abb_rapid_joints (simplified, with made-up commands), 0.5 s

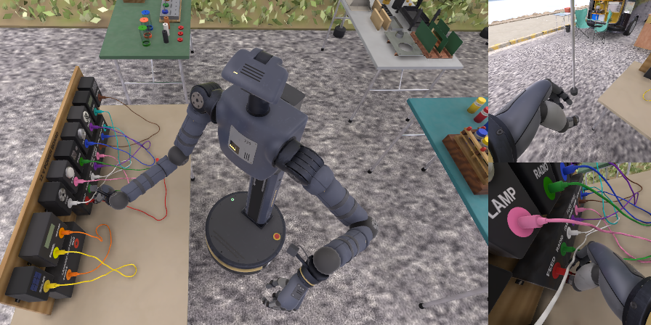R joints 22 10 -4 72 -40 -87 156, 577 -453 854, 64 -44 -63, -68 -71 -20, 0, tips 9 38 123, 16 60 125, 6 44 70, -10 40 63, -21 40 56. L joints -22 53 43 131 71 -75 47, 412 376 1108, 19 -50 -84, -93 -36 0, 14, tips 15 -26 125, 15 -67 125, 7 -43 74, -10 -40 66, -21 -39 60. Torso joints 782. Base. Camera 624 393 2057, -46 -34 -82, -66 75 6
T_ROB_R: MoveAbsJ [21.6,10.5,-3.8,72.1,-39.9,-86.6,156.4], v10, fine, tool0;
T_ROB_R: g_MoveTo 0.0;
T_ROB_R: Set_thumb [9.4,38.1,123.2];
T_ROB_R: Set_index [15.8,60.3,125.5];
T_ROB_R: Set_middle [6.4,43.9,70.3];
T_ROB_R: Set_ring [-9.5,40.5,62.6];
T_ROB_R: Set_little [-21.5,39.8,56.5];
T_ROB_L: MoveAbsJ [-22.2,52.9,43.2,131.0,71.1,-75.1,47.0], v10, fine, tool0;
T_ROB_L: g_MoveTo 13.6;
T_ROB_L: Set_thumb [15.0,-26.5,124.7];
T_ROB_L: Set_index [15.2,-67.1,125.4];
T_ROB_L: Set_middle [6.5,-43.0,74.5];
T_ROB_L: Set_ring [-9.6,-40.0,65.9];
T_ROB_L: Set_little [-21.2,-39.2,59.5];
Set_torso [781.7];
Set_base [0.0,0.0,0.0];

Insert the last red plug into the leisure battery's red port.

T_ROB_R: MoveAbsJ [20.4,10.2,-3.9,73.1,-40.3,-86.6,156.9], v20, fine, tool0;
T_ROB_R: g_MoveTo 14.7;
T_ROB_R: Set_thumb [15.7,26.0,124.6];
T_ROB_R: Set_index [15.2,66.8,125.3];
T_ROB_R: Set_middle [6.4,43.9,72.7];
T_ROB_R: Set_ring [-9.5,40.4,65.8];
T_ROB_R: Set_little [-21.5,39.8,58.9];
T_ROB_L: MoveAbsJ [-1.9,55.5,5.6,132.2,47.0,-67.8,72.0], v400, fine, tool0;
T_ROB_L: g_MoveTo 13.4;
T_ROB_L: Set_thumb [15.1,-26.4,124.6];
T_ROB_L: Set_index [15.4,-67.0,125.4];
T_ROB_L: Set_middle [6.5,-43.2,74.7];
T_ROB_L: Set_ring [-9.6,-39.9,65.9];
T_ROB_L: Set_little [-20.6,-38.9,58.7];
Set_torso [783.4];
Set_base [-0.3,0.0,0.0];
